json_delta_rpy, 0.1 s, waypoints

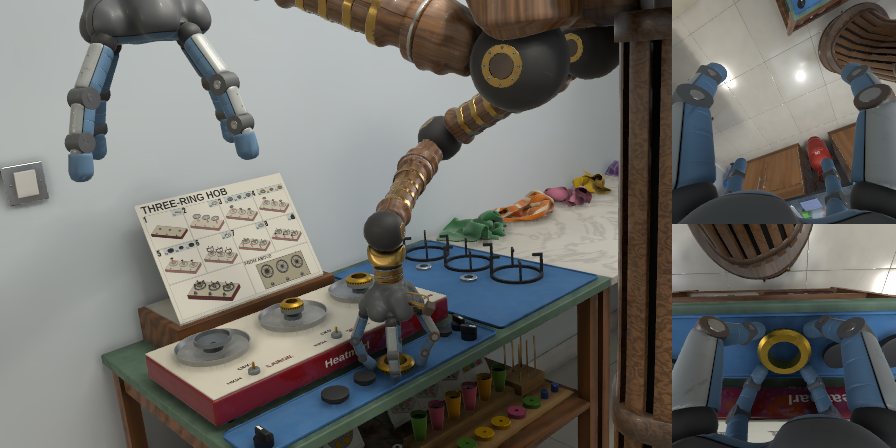R 426 8 23, -1 -1 -100, 91 41 -1, 80, tips 0 -49 179, 50 0 179, 0 51 179, -50 0 179. L 359 626 580, 0 0 -100, 0 -100 0, 195, tips 0 110 179, 110 0 179, 0 -110 179, -110 0 179. Base. Camera -171 1145 661, 51 -82 -25, -86 -51 -10

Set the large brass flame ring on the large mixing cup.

{"right": {"position": {"x": -0.1, "y": 0.1, "z": -0.6}, "rotation": {"roll": 0.4, "pitch": -0.7, "yaw": 0.0}, "grip": 0.30, "thumb": {"thumb_x": 0.0, "thumb_y": 12.0, "thumb_z": -4.0}, "index": {"index_x": -18.0, "index_y": 0.0, "index_z": -6.0}, "middle": {"middle_x": 0.0, "middle_y": -19.0, "middle_z": -6.0}, "ring": {"ring_x": 19.0, "ring_y": 0.0, "ring_z": -6.0}}, "left": {"position": {"x": 0.3, "y": 0.0, "z": 0.0}, "rotation": {"roll": 0.2, "pitch": 0.1, "yaw": 0.2}}, "base": {"forward": 0.0, "left": 0.1, "turn_left": 0.0}}
